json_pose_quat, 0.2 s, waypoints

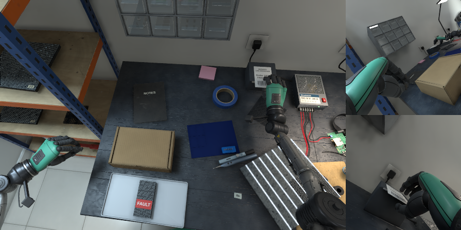R 683 -580 82, 77 -28 -58, 54 -20 81, 30, tips 15 24 125, 21 69 125, 4 69 125, -13 70 122, -27 72 109. L 563 204 158, 28 -62 -73, -43 60 -67, 0, tips 14 -42 123, 21 -51 126, 4 -49 125, -13 -51 122, -28 -53 109. Base. Camera 254 -105 862, 45 -6 -89, -24 -97 -5
{"right": {"position": [0.683, -0.580, 0.082], "rotation": [0.374, 0.730, 0.508, 0.264], "gripper": 0.030, "thumb": [0.015, 0.024, 0.125], "index": [0.021, 0.069, 0.125], "middle": [0.004, 0.069, 0.125], "ring": [-0.013, 0.070, 0.122], "little": [-0.027, 0.072, 0.109]}, "left": {"position": [0.563, 0.204, 0.158], "rotation": [0.049, -0.260, 0.894, -0.362], "gripper": 0.000, "thumb": [0.014, -0.042, 0.123], "index": [0.021, -0.051, 0.126], "middle": [0.004, -0.049, 0.125], "ring": [-0.013, -0.051, 0.122], "little": [-0.028, -0.053, 0.109]}, "base": [0.000, 0.000, 0.000]}

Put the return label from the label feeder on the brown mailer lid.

{"right": {"position": [0.682, -0.580, 0.081], "rotation": [0.373, 0.728, 0.510, 0.264], "gripper": 0.028, "thumb": [0.015, 0.027, 0.125], "index": [0.021, 0.067, 0.125], "middle": [0.004, 0.067, 0.125], "ring": [-0.013, 0.067, 0.122], "little": [-0.027, 0.069, 0.109]}, "left": {"rotation": [0.047, -0.267, 0.894, -0.358], "gripper": 0.001, "thumb": [0.014, -0.043, 0.122], "index": [0.021, -0.048, 0.125]}}
